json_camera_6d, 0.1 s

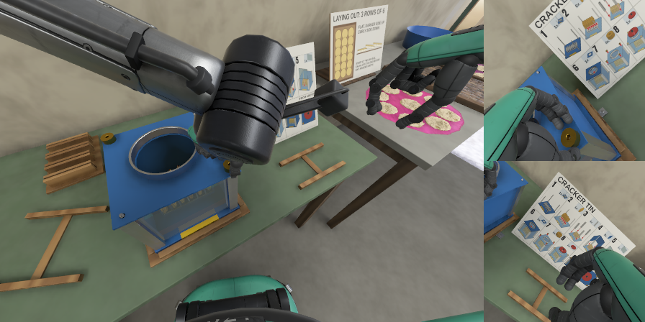R 249 -80 291, -2 62 78, -58 -65 49, 31, tips 15 24 124, 23 70 125, 7 70 125, -10 40 66, -22 39 59. L -24 3 331, -2 62 79, 37 74 -57, 32, tips 15 -23 125, 24 -70 125, 6 -70 125, -10 -42 64, -21 -38 55. Base. Head -7 42. Camera 473, 2 -62 -78
{"right": {"position": [0.249, -0.080, 0.291], "rotation": [-0.814, 0.443, -0.377, -0.581, -0.646, 0.495], "gripper": 0.031, "thumb": [0.015, 0.024, 0.124], "index": [0.023, 0.070, 0.125], "middle": [0.007, 0.070, 0.125], "ring": [-0.010, 0.040, 0.066], "little": [-0.022, 0.039, 0.059]}, "left": {"position": [-0.024, 0.003, 0.331], "rotation": [0.930, -0.278, 0.240, 0.367, 0.736, -0.570], "gripper": 0.032, "thumb": [0.015, -0.023, 0.125], "index": [0.024, -0.070, 0.125], "middle": [0.006, -0.070, 0.125], "ring": [-0.010, -0.042, 0.064], "little": [-0.021, -0.038, 0.055]}, "base": [0.000, 0.000, 0.000], "head": [-0.122, 0.737]}

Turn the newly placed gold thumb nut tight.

{"right": {"position": [0.249, -0.080, 0.290], "rotation": [-0.814, 0.443, -0.377, -0.581, -0.646, 0.495], "gripper": 0.031, "thumb": [0.015, 0.024, 0.124], "index": [0.023, 0.070, 0.125], "middle": [0.006, 0.070, 0.125], "ring": [-0.010, 0.040, 0.066], "little": [-0.021, 0.039, 0.059]}, "left": {"position": [-0.025, 0.001, 0.333], "rotation": [0.930, -0.278, 0.240, 0.367, 0.736, -0.569], "gripper": 0.032, "thumb": [0.015, -0.023, 0.124], "index": [0.024, -0.070, 0.125], "middle": [0.006, -0.070, 0.125], "ring": [-0.010, -0.041, 0.063], "little": [-0.021, -0.038, 0.054]}, "base": [0.000, 0.000, 0.000], "head": [-0.122, 0.735]}
